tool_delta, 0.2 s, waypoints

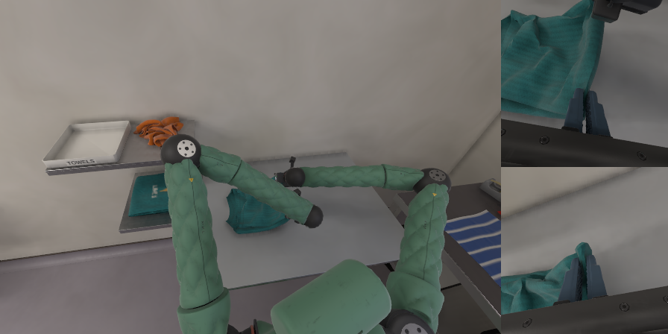R 169 841 846, -17 70 69, 99 9 14, 8. L 197 841 645, -16 71 69, 99 8 15, 6. Base. Camera 966, 1 67 74, 100 -2 0

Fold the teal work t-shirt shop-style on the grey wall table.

R530497472499500499497 L529497472500500498498 B500500500
